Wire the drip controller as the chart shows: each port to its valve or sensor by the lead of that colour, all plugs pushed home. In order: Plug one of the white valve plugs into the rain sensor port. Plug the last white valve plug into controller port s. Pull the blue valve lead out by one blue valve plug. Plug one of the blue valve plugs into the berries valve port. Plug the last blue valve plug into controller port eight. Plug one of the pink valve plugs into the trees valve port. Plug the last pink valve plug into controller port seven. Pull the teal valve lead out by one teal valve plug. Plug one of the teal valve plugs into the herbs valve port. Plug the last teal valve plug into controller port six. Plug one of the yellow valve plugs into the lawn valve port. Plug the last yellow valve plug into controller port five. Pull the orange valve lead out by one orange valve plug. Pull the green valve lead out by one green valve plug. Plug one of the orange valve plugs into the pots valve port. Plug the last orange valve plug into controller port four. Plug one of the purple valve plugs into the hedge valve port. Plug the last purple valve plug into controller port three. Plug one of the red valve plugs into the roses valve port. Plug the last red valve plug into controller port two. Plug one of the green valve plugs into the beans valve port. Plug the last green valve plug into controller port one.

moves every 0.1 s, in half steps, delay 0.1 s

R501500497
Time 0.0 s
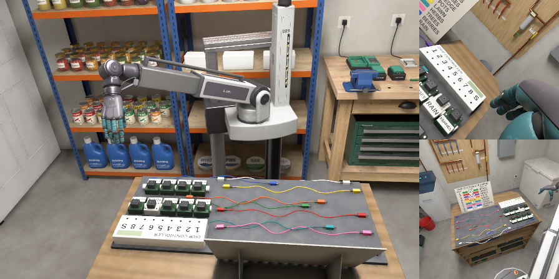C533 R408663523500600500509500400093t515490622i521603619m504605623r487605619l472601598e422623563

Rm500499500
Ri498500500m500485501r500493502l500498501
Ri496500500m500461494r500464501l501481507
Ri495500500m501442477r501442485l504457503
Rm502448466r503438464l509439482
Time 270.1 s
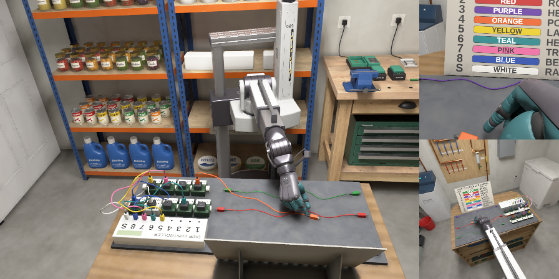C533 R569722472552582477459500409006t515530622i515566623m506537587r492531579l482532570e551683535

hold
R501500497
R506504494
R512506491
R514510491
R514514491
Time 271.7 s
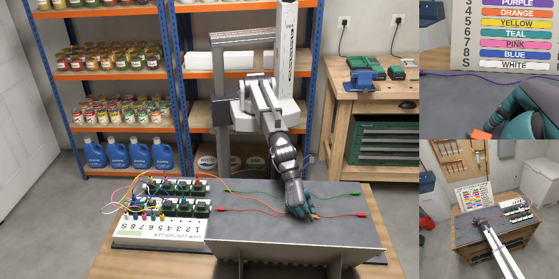C533 R574726469552582478460501408006t515530622i515565623m506537587r492531579l482532570e554687532

R499502498t500506500
Ri499502501
Rt499504500i499504501
Rt499506500i499503501
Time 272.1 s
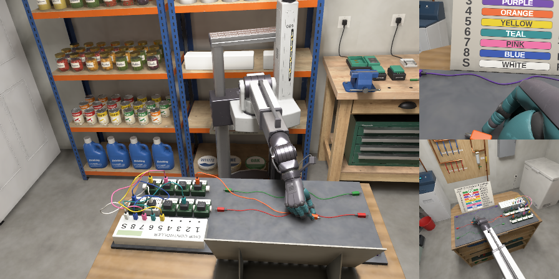C533 R574726469552582478460501408000t516534622i516562622m506537587r492531579l482532570e554687532

Ri500498500
Rt499507499i501496499
Rt499508499i501495499
Rt499507497r500500499
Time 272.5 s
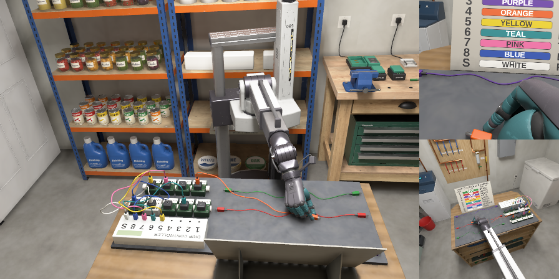C533 R574726469553582478460501408000t516536623i516563622m506537587r492531579l482532570e554687532

Rt501520490i502483495m500499497r500499497l501500498
Rt503532481i505470488m500498496r500499496l502499496
Rt504533480i507466485m500498496r500499496
Rt502524488i504474491m501498496r500499496l502499496
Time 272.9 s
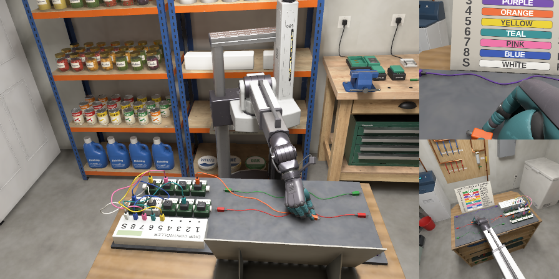C533 R574727469552582478460501408000t516540622i516562622m506536585r492531577l482532569e555687532

Rt501515493i503483495m501498496r500499496l501499496
Rm501498496r500499496l501499496
Rm500498496r500499496l501499496
Rt501516493m500499496r500499496l501500496
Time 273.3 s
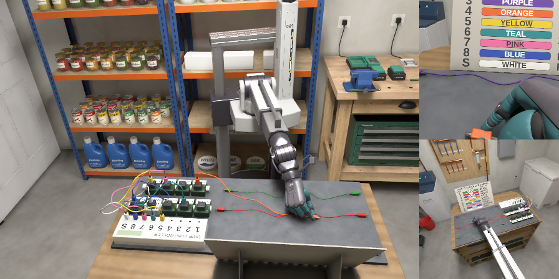C533 R574727469552582478460501408000t516540622i518562622m507535582r492530572l483530563e555687532

Rm500499496r500499496
Rt502516493m500499496r500499496
Rm500499496r500499496l500501498
Rm500499496r500500496
Rm500499496
R498496501m500499496r500500497l500500499
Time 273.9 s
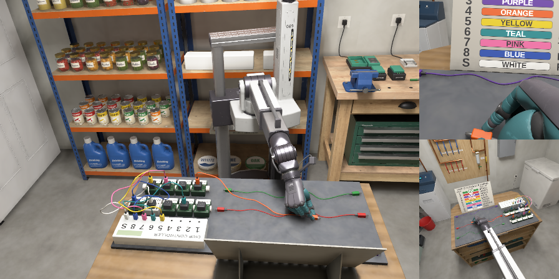C533 R574727469552582478460501408000t516539622i517562622m507533576r492528566l483531558e555687532

R494482502m500499496r500500497
R489460506
R480428509502500506500m500500497
R473404514504500511500
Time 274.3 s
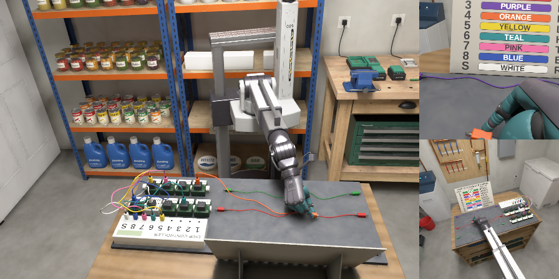C533 R573724469552582478460501408000t516539622i517562622m507532572r492528564l483531556e554684533

R472394516505498515500t503518492i502481494r499501499
R474392516506498517500t504521490i503477492
R474392516507498519500t504524488i504474490
R470394517507498521500t504528486i504470488
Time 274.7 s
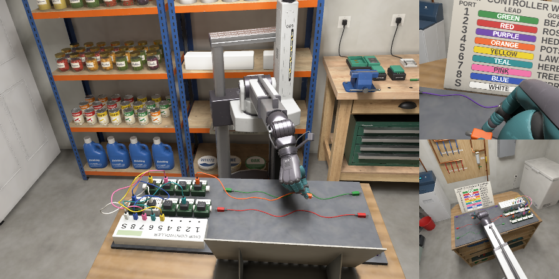C533 R568704473545587480461500408000t516539622i517562622m507532570r492528564l483531556e552664534

R464396519507498521500t505531483i503467485
R461400522509498520500t506534480i507465484
R454404527509498520500t505534480
R447410530507498519500
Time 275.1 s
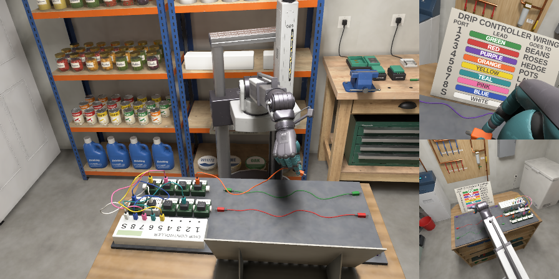C533 R559679478531594486462499408000t517540622i516561622m507532570r492529564l483531556e551642535

R440416534507498519500
R435422538509498520500
R430428542509498520500
R424436544507498521500
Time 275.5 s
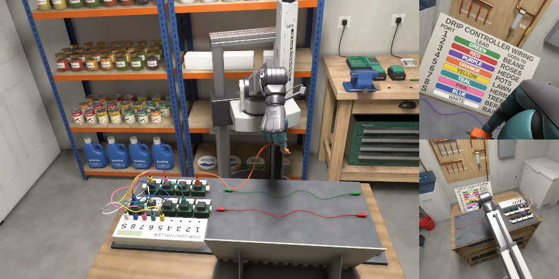C533 R547661485518598491463498407000t518540622i516561622m507532570r492529564l483531556e546625539

R419444546507498521500
R418452549509500520500
R414460550510500522500
R412466551508498523500
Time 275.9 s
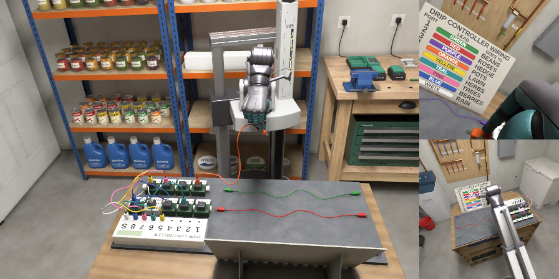C533 R532650494505600495464497407000t518540622i516561622m507532570r492529564l483531556e537613546

R411470553507498521500
R410474551509498520500
R408476550509498520500
R405480549509500520500
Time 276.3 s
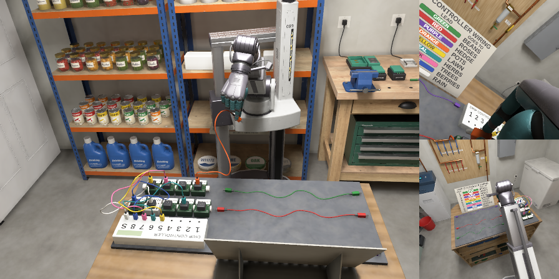C533 R511642507489599501466497406000t518540622i516561622m507532570r492529564l483531556e527607553

R404484545507500521500t503533480i507465483
R402488542508498523500
R399492538508498523500
R398496535507500521500
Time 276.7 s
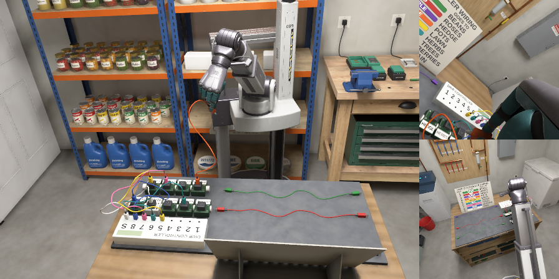C533 R490638517475597506467497406000t517539622i516561622m507532570r492529564l483531556e515605560

R398504528509500520500
R397512522509498520500
R395518516507498521500
R395524510506500521500
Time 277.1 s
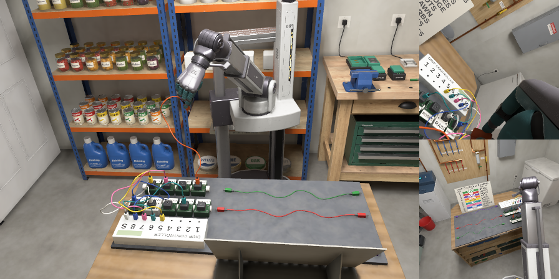C533 R468639524461592511469498405000t517539622i516561622m507532570r492529564l483531556e502606564

R397534499508500523500
R404542486508498523500
R410550469507498521500
R421556452506498521500
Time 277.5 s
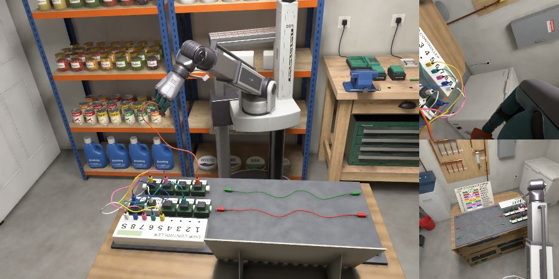C533 R446645524448584516470499405000t517539622i516561622m507532570r492529564l483531556e489614562

R436562436506498521500
R455564423506498521500
R472566410507498521500
R486564403507498521500
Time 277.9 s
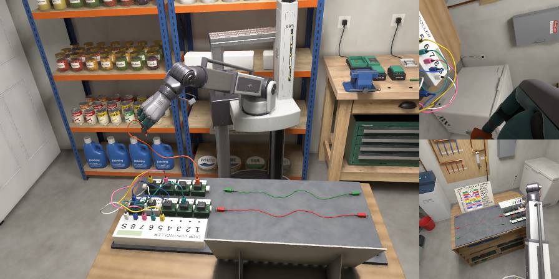C533 R433655515438576518471499404000t517539622i516561622m507532570r492529564l483531556e481627550

R498564401506498521500
R508562399506498521500t502533481i507465483
R515562399504498518500
R519562400503498514500
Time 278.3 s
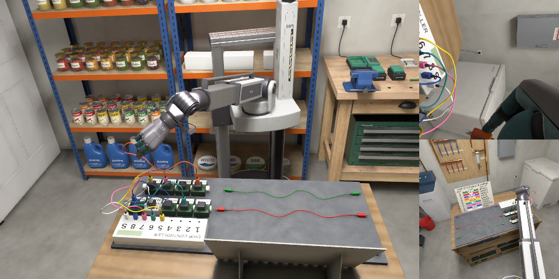C533 R429670493426564522472501404000t517539622i516560622m507532570r492529564l483531556e483642531

R527562403
R535560409
R551560422500498500500
R567560438t502529484i506468486
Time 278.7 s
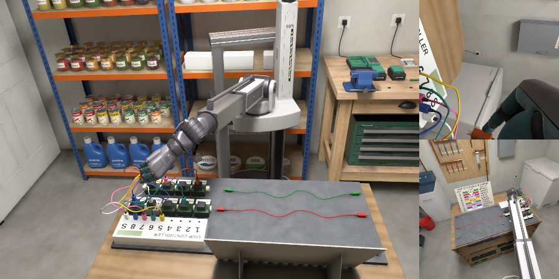C533 R434682474422559523472500404000t517539622i516560622m507532570r492529564l483531556e488654512

R578562457t501521490i504477491r500500498
R578568474t500515494i503484495l501500500
R558576490t500518492i503479493
R534578500t502522490i503476491l501500501
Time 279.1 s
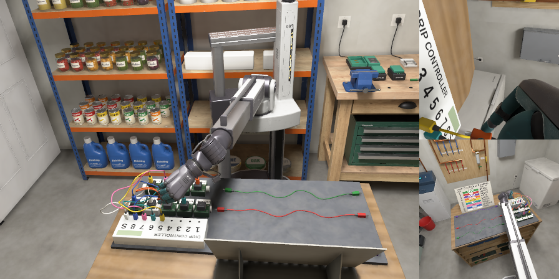C533 R448694464422559522473500404000t517539622i517561622m507532570r492529564l483531556e501666504

R512564504t504526487i504472489
R504542505t504530484i506469487
R501520502t504526487i505473489
Rt502518492i503482494
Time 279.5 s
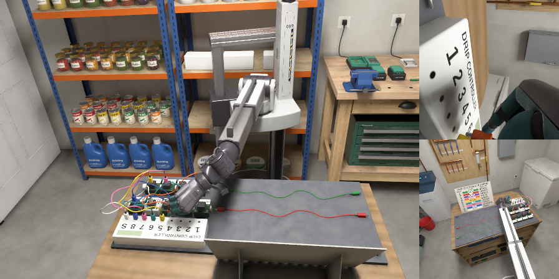C533 R454709464422559522473500404000t515539622i516560622m507532570r492529564l483531556e505677505

Rt502516494i502484495
hold
hold
R500504500495500504500
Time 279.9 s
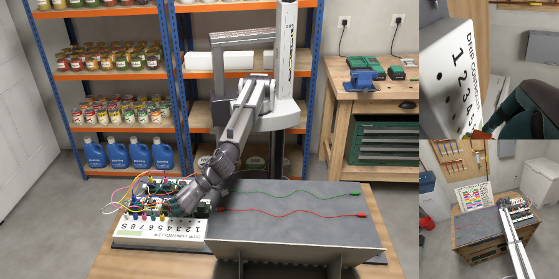C533 R454710464422559522473500404000t515538623i516560622m507532570r492529564l483531556e505678505

R502506499491500505500
R503508501491500505500
R502508499495500504500
R500508500497500503500
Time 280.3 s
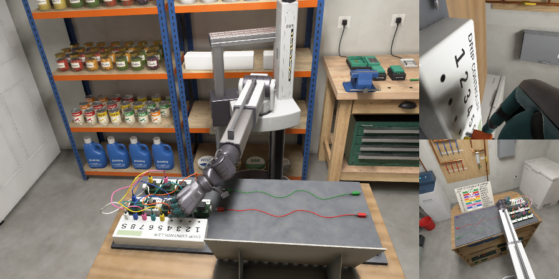C533 R454711464421558520473495404000t515538623i516560622m507532570r492529564l483531556e506681506

R500506500t503517493
R500506500
R500508500
R500508500
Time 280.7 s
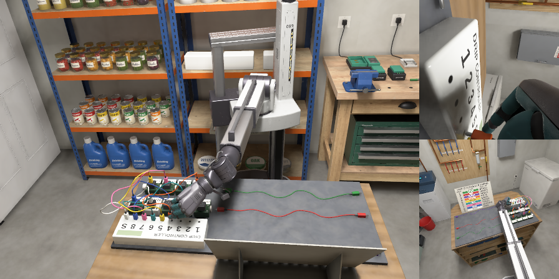C533 R454712465420557519473493404000t516538623i516561622m507532570r492529564l483531556e506683507

R500508500t504519492i503482494
R500510500
R498510501t505522490i504479493r500500499
Rt505525488i505475491
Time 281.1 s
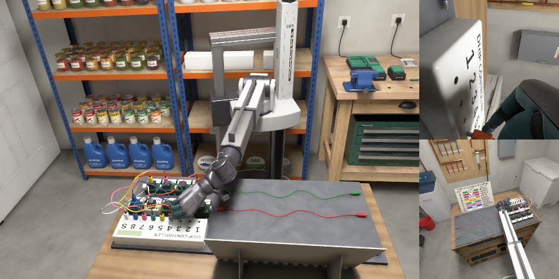C533 R454713465420557519473493404000t515538623i516560622m507532570r492529564l483531556e507684507

Rt506528485i505471488
Rt506530484i505467485
Rt507533481i507465483
hold
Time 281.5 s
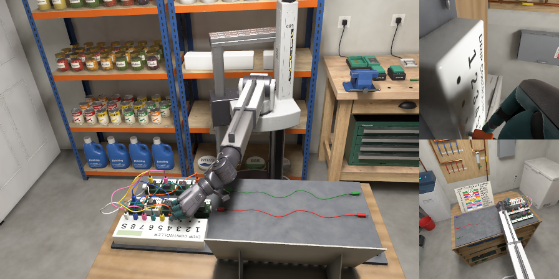C533 R454714465420557519473493404000t515539622i516561622m507532570r492528564l483531556e507684507

R498508501t507534480
R498510501
R498512501
R496514501
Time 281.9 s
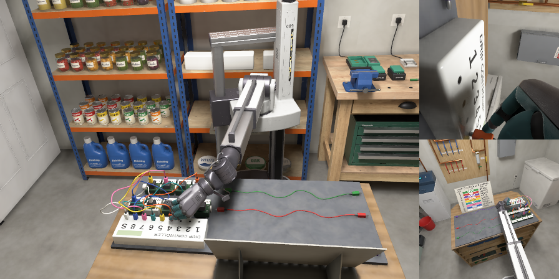C533 R454714465420556518473493404000t515539622i516560622m507532570r492528564l483531556e507684507

R496516501
R496516501
R496518501t508532481
R494520502
